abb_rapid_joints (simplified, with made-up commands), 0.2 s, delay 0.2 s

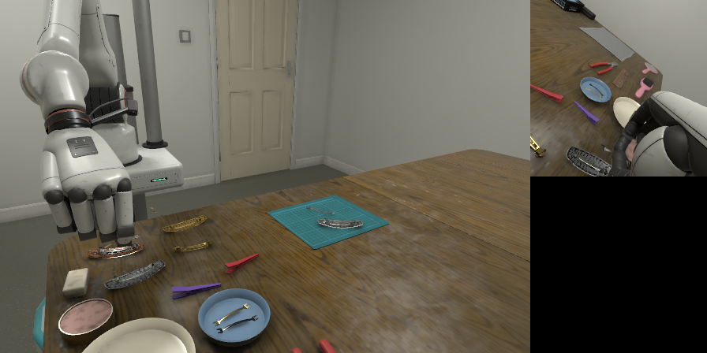R joints 14 9 124 55 20 -79, 610 -55 73, 5 4 -100, 99 12 6, 0, tips 24 59 154, 27 74 156, 9 63 91, -14 60 82, -31 59 74. Torso joints 394. Camera 1123 -87 368, -80 48 -35, 51 86 2
MoveAbsJ [14.2,8.7,124.4,54.7,19.9,-78.9], v10, fine, tool0;
g_MoveTo 0.0;
Set_thumb [24.4,58.9,154.3];
Set_index [26.6,74.2,155.9];
Set_middle [9.4,63.4,91.4];
Set_ring [-14.0,59.5,81.7];
Set_little [-30.8,58.9,74.3];
Set_torso [393.9];

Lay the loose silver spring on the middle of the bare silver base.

MoveAbsJ [14.4,11.6,123.4,53.6,17.2,-77.4], v60, fine, tool0;
Set_thumb [24.8,61.4,153.0];
Set_index [26.7,72.9,155.2];
Set_middle [9.3,63.2,91.6];
Set_ring [-14.4,59.2,81.9];
Set_little [-30.3,58.7,74.7];
